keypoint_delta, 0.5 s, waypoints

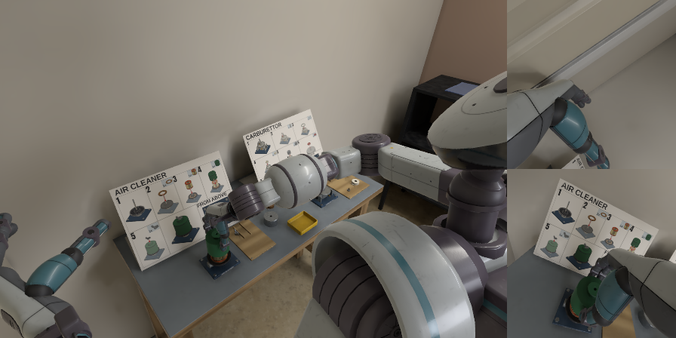R -131 787 719, -12 99 -7, -52 0 85, 70, tips 21 12 153, 34 102 155, 10 103 154. L -316 351 343, -5 -6 100, 99 11 6, 119, tips 21 14 152, 30 -130 154, 6 -130 154. Base. Camera 914, -1 58 82, 100 1 0

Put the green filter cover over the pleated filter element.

R500503497492500513507500487t501511500i499494499m499494500 L500500500 B500500500
